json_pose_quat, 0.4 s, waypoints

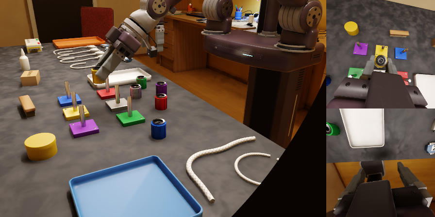R 396 -198 104, 0 0 -100, 0 -100 0, 94. L 712 45 115, 68 -15 -72, -20 -98 1, 34. Camera 980 721 328, -52 -75 -41, -82 57 0
{"right": {"position": [0.396, -0.198, 0.104], "rotation": [0.000, 1.000, 0.000, 0.000], "gripper": 0.094}, "left": {"position": [0.712, 0.045, 0.115], "rotation": [0.044, 0.923, -0.092, 0.371], "gripper": 0.034}}

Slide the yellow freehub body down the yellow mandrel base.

{"left": {"position": [0.774, 0.020, 0.111], "rotation": [0.046, 0.921, -0.098, 0.375], "gripper": 0.024}}
